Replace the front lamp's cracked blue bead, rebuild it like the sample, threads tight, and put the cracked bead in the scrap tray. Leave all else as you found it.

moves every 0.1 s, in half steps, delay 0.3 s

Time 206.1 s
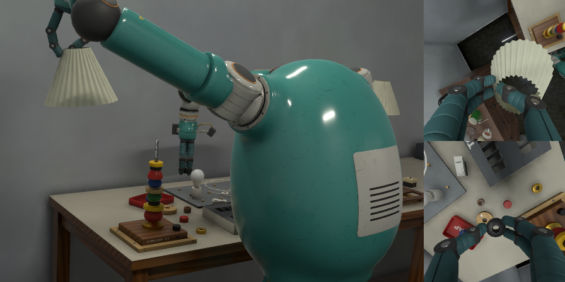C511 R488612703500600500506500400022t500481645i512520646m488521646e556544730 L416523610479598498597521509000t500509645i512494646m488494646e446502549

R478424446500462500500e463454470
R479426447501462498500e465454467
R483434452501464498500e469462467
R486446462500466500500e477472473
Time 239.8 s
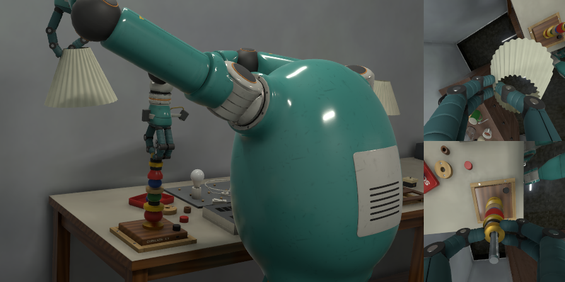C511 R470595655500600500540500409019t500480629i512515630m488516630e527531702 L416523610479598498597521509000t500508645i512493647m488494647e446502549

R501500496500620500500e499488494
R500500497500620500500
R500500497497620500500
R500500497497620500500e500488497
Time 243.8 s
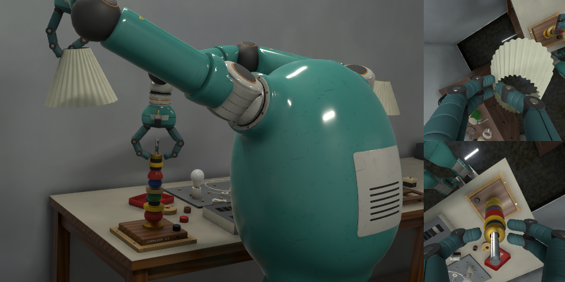C511 R470595654500600500400500490036t500473629i512526631m488526631e528527701 L416523610479598498597521509000t500508645i512493647m488494647e446502549

R500500500502386501500
R500500503501386498500e500506500
R499500502501384498500
R499500502500384500500
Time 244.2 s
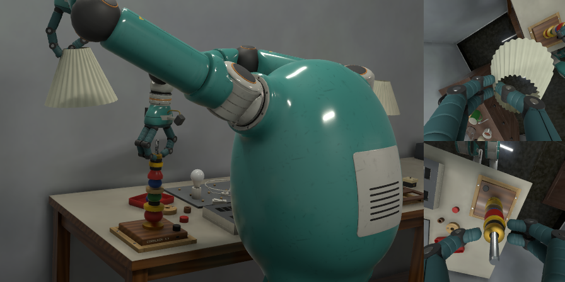C511 R470595655500600500451500413036t500473629i512526631m488526631e527529702 L416523610479598498597521509000t500508645i512493647m488494647e446503549

R500502500500384500500e500506503
R499500502502386501500
R499498502502386501500
R499500502500384500500
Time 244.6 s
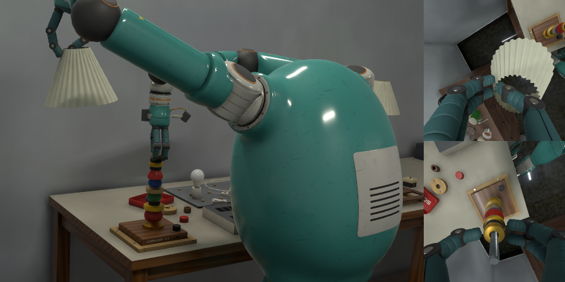C511 R470595655500600500535500406036t500473629i512526631m488526631e527531702 L416523610479598498597521509000t500508645i512493647m488494647e446502549

R500502500500384500500t500507500i500496500m500496500e500502497
R497500500502386501500i500495500m500495500
R497498500502390501500i500495500m500495500
R500502500501412498500i500495500m500495500
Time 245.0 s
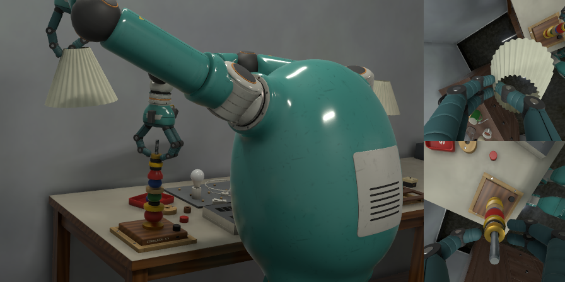C511 R470595655500600499594500465036t500473629i512526631m488526631e527533702 L417523610479598498597521509000t500508645i512493647m488494647e446503549

R500500500500442500500t500497500i500495500m500495500 Lt500494497m500507497
R500500500500470500500i500495500m500498500
Ri500495500m500500499
Ri500498500
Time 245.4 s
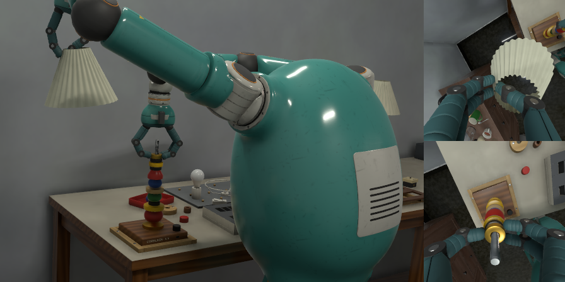C511 R469595655500600500594500535024t500479630i512520631m488520631e527534702 L416523610479598498597521509000t500508645i512493647m488494647e446502549

Rt500507498i500496498m500495498
Rt500513495i500492495m500490496
Rt500516492i500488493m500486494
hold
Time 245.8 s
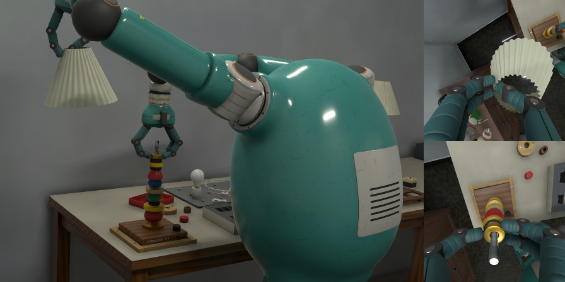C511 R470595655500600500590500543025t500476629i512517631m488520630e527534702 L417523610479598498597521509000t500508645i512493647m488494647e446502549

Rt500514493i500488494m500486494
hold
hold
hold
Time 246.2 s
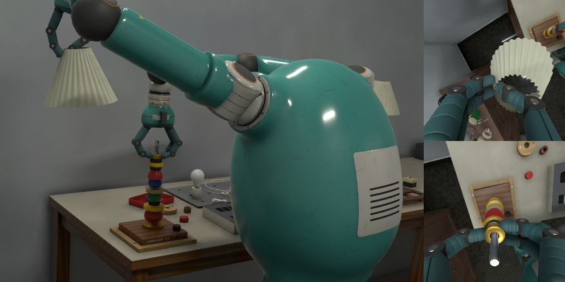C511 R469595655500600500591500542020t500480629i512515630m488518630e527534702 L416523610479598498597521509000t500508645i512493647m488494647e446502549

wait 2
R501500498500550500500t500515491i500487493m500485493e499492502
R501500498500600500500
R503500500500618500500
R503498500500620500500e503492500
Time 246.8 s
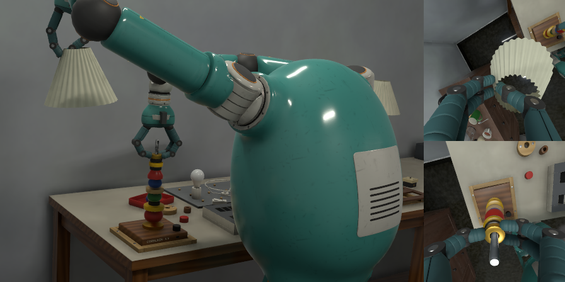C511 R470595655500600500592500538019t500480629i512515630m488518630e527534702 L417523610479598498597521509000t500508645i512493647m488494647e446502548

R501500498499620502500
R502500497500620500500
R502500497498622499500e500490500
R502500497500620500500
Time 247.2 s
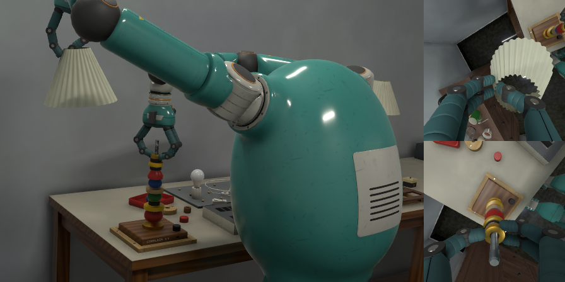C511 R470595655500600500593500464019t500480629i512515630m488518630e527533702 L416523610479598498597521509000t500508645i512493647m488494647e446503549

R501500496500620500500
R500500497500618500500e500490497
R500500497499606502500
R500500497499592502500
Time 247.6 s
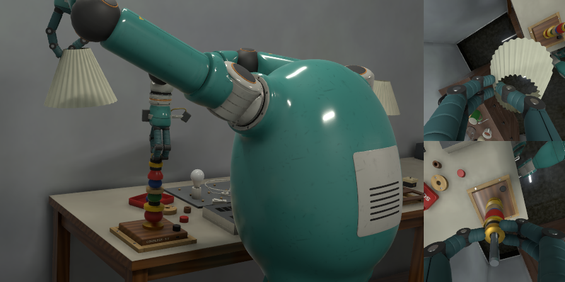C511 R470595655500600500530500405019t500480629i512515630m488518630e527531702 L416524610479598498597521509000t500508645i512493647m488494647e446503549

R501500498500586500500
R500500500498586499500e501490496
R500500500498584499500
R498500499500582500500
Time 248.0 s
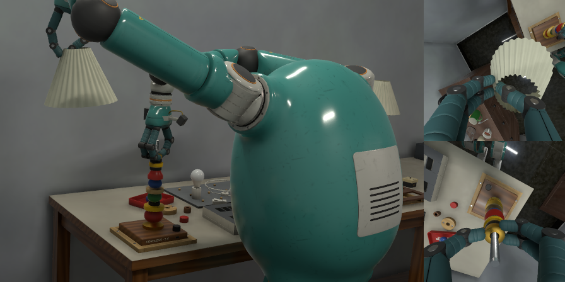C511 R470595654500600500447500415019t500480629i512515630m488518630e527530702 L416523610479598498597521509000t500508645i512493647m488494647e446503549

R498500499500570500500
R500500500500554500500
R500500500500546500500
R500500500500546500500e500490497
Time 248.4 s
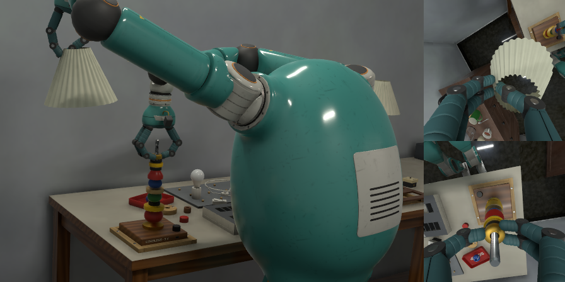C511 R470595654500600500408500461019t500480629i512515630m488518630e527528701 L417523610479598498597521509000t500508645i512493647m488494647e446502548

R500500500500546500500
R500500500500544500500
R500500500500532500500i500488494m500484492
R501500498500522500500
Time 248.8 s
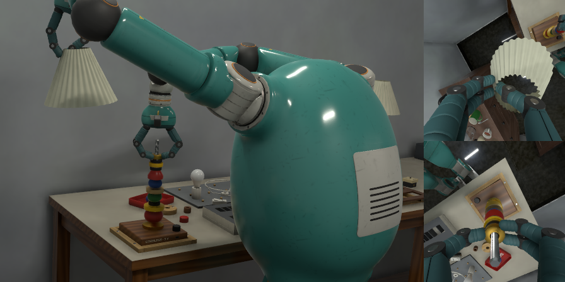C511 R470595654500600500400500495019t500480629i512515630m488518630e527527701 L416523610479598498597521509000t500508645i512493647m488494647e446502549

R501500498500516500500
R501500498500514500500
R501500498500516500500
R501500498500518500500
